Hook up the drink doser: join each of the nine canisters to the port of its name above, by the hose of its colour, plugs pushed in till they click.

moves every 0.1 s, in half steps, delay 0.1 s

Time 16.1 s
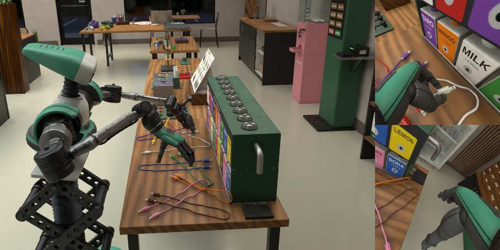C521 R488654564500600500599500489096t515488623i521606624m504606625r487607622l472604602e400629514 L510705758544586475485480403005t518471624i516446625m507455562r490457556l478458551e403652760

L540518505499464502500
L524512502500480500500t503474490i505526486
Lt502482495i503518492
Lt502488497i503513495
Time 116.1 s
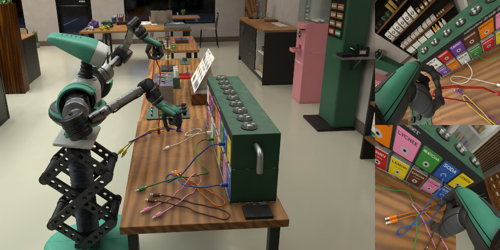C521 R483654642500600500599500488014t515527624i515567626m507543574r490541566l479539559e396629592 L457607776500600500401500487000t519462607i522447608m507455563r490457556l478458551e403607835

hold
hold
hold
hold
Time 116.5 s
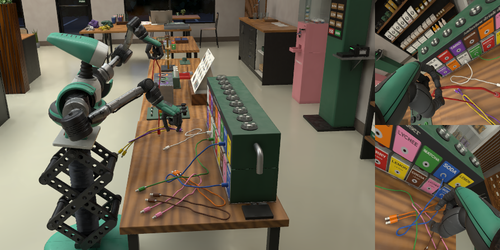C521 R483654642500600500599500488014t515527624i515567626m507543574r490541566l479539559e396629592 L457607776500600500401500487000t519462607i522447608m507455563r490457556l478458551e403607835

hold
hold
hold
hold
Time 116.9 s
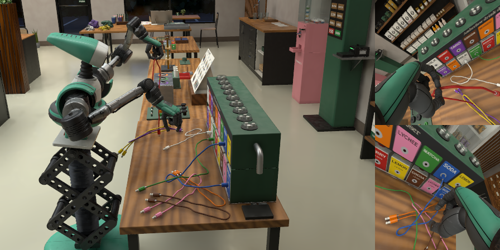C521 R483654642500600500599500488014t515527624i515567626m507543574r490541566l479539559e396629592 L457607776500600500401500487000t519462607i522447608m507455563r490457556l478458551e403607835

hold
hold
Rt499494501i499508501
Rt499480502i499522501
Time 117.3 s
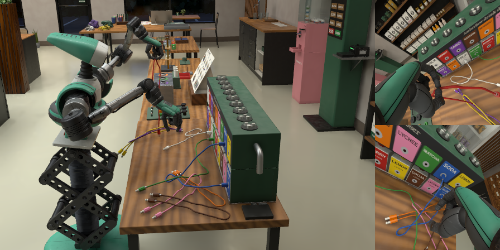C521 R483654642500600500599500488015t515526624i515568626m507543574r490541566l479539559e396629592 L457607776500600500401500487000t519462607i522447608m507455563r490457556l478458551e403607835

Rt500468500i500533499
Rt501468498i501530497
Rt501478497
hold
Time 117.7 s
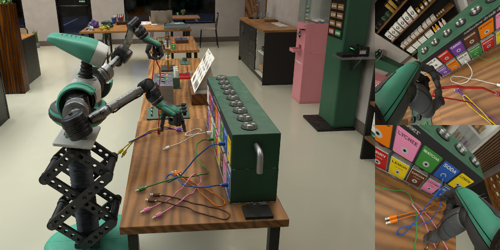C521 R483654642500600500599500488068t515491624i515604624m507543574r490541566l479539559e396629592 L457607776500600500401500487000t519462607i522447608m507455563r490457556l478458551e403607835

hold
hold
R510514529498488499500t500503501i500496501
R521532559498476499500t500509501i500491501
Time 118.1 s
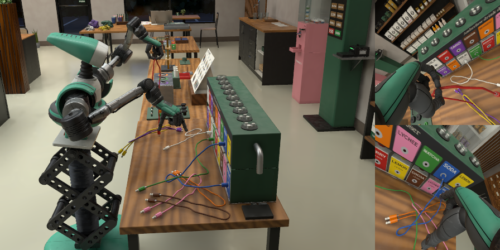C521 R484655644500600500600500490071t515488623i515604624m507543574r490541566l479539559e397629592 L457607776500600500401500487000t519462607i522447608m507455563r490457556l478458551e403607835

R531548588497464497500t500511501i500489501
R535554602497458497500t500512500i500487496
R536558613495452496500t500510497i500487490e571502530
R534560619497452495500t499511492i500487484
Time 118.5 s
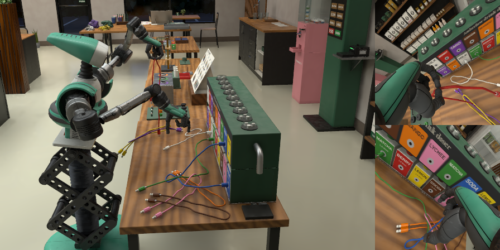C521 R491666663502600498598499518048t516502624i515587622m507543574r490541566l479539559e409631597 L457607776500600500401500487000t519462607i522447608m507455563r490457556l478458551e403607835

R526560623497450495500t501513483i501489486
R517564623497450495500t500510485i500497492
R503564622497450495500t500504491i501497497
R486562621497452495500t500503496i500498499
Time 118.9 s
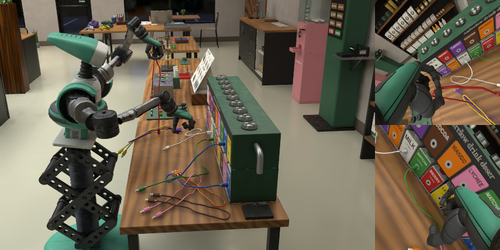C521 R495678688506600497586497551030t516516608i516578608m507543574r490541566l479539559e424634606 L457607776500600500401500487000t519462607i522447608m507455563r490457556l478458551e403607835

R456560612497450495500t500501500i500499499
R430556600497450495500t500507498i500494498m500500498r500500498l500500499
R404552581498450496500t500501499i500499500m499500500r500499500l501500500
R388548566498452496500t500501499i500500501l500500501e503514505
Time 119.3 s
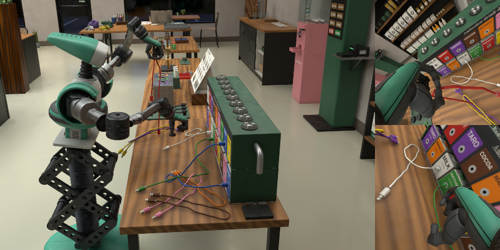C521 R482690708510599497564496577024t516520606i517573606m506543573r490541565l479539559e431639612 L457607776500600500401500487000t519462607i522447608m507455563r490457556l478458551e403607835

R380542554498452496500m500500501l500500501
R375538550495450496500
R376534553495450496500
R378528560497450497500
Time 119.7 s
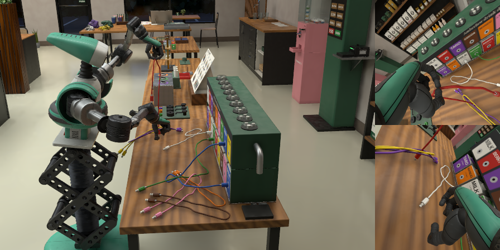C521 R458698719514599498534497594026t516519606i516575608m506543574r490540566l479539560e432642614 L457607776500600500401500487000t519462607i522447608m507455563r490457556l478458551e403607835

R384522570497452497500
R393518585497452497500
R412514603495452496500
R427512616497454497500e566492630
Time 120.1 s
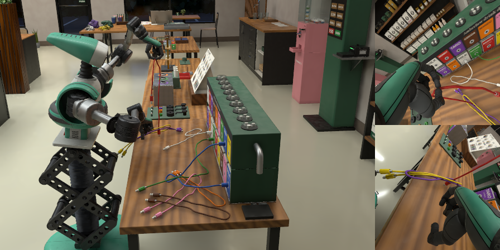C521 R435702739517599501496500600026t516519606i516575608m506543574r490540566l479539560e441646628 L457607776500600500401500487000t519462607i522447608m507455563r490457556l478458551e403607835

R445508623498470499500e557480641
R457506620500486500500
R469502607
R477500587
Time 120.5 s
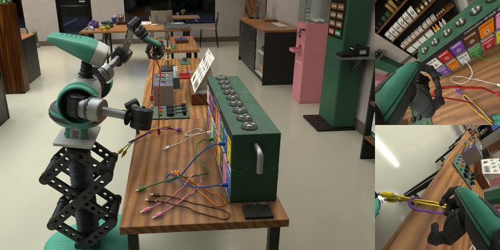C521 R427703760517599502485501599026t516519606i516575608m506543574r490540566l479539560e450645656 L457607776500600500401500487000t519462607i522447608m507455563r490457556l478458551e403607835

R489498551
hold
hold
hold
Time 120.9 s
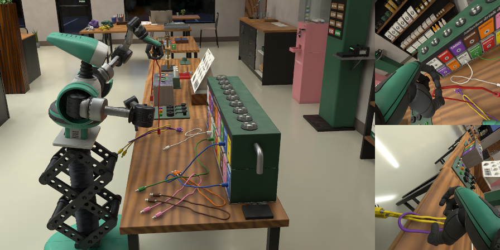C521 R426703767517599502486500599026t516519606i516575608m506543574r490540566l479539560e450646662 L457607776500600500401500487000t519462607i522447608m507455563r490457556l478458551e403607835

hold
hold
hold
hold
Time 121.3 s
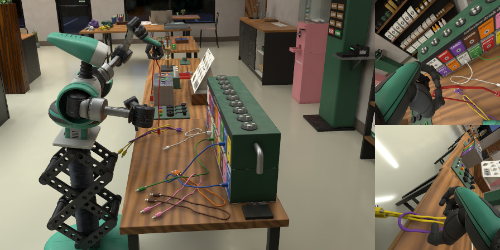C521 R426703767517599503486500599026t516519606i516575608m506543574r490540566l479539560e450646662 L457607776500600500401500487000t519462607i522447608m507455563r490457556l478458551e403607835

R501500498
hold
hold
hold
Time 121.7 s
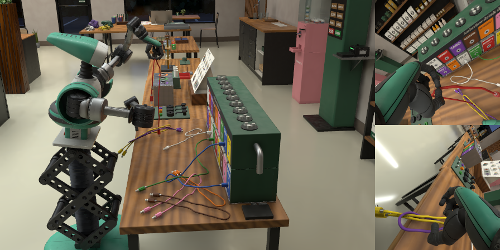C521 R426703766517599503486500599026t516519606i516575608m506543574r490540566l479539560e450646662 L457607776500600500401500487000t519462607i522447608m507455563r490457556l478458551e403607835

R497522497t500501500i500499500
R495546496498500499500t500502500i500497499l500500499
R494558495i500498500l501500500
R496554499i500498500
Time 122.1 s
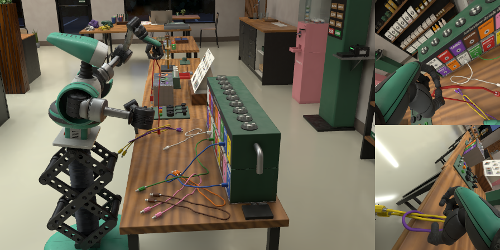C521 R425712766517598502486501599023t516520606i517573607m506543574r490540566l479539560e450649662 L457607776500600500401500487000t519462607i522447608m507455563r490457556l478458551e403607835

R497544500t501504499i501496499m500500498r500501498l500501498
R498534499t500499500i500499500m500500501r500501500l500501500
R498524499t501502500i501497499m500500499l500500499
R500522500t500500501i499501501m500500501l500499501
